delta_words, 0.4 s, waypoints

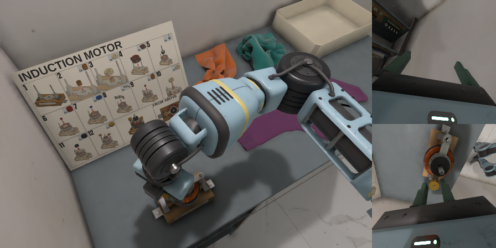R -43 558 178, -1 100 -1, 84 0 -54, 32. L 169 856 -397, -60 76 25, -33 6 -94, 110. Base. Camera 1507, 0 84 54, 100 0 0

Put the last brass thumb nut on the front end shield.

R up 10 tipaway 0 close 3 L right 0 B500500500
